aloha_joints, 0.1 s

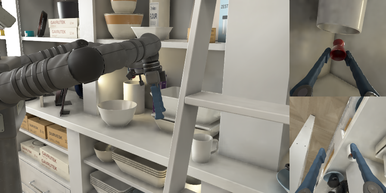R joints 111 35 -100 84 -120 111 -144, 627 -219 230, 17 -8 -98, 41 91 -1, 78. L joints 111 19 -145 52 -152 115 -107, 710 525 278, 7 96 -27, -100 7 2, 42. Camera 283 -1184 534, 27 93 -23, 96 -28 0
[1.937, 0.330, -2.534, 0.912, -2.657, 2.009, -1.866, 0.34, 1.932, 0.608, -1.745, 1.462, -2.092, 1.929, -2.519, 0.63]

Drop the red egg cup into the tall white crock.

[1.901, 0.336, -2.532, 0.829, -2.659, 1.962, -1.870, 0.21, 1.932, 0.608, -1.745, 1.461, -2.091, 1.929, -2.520, 0.63]
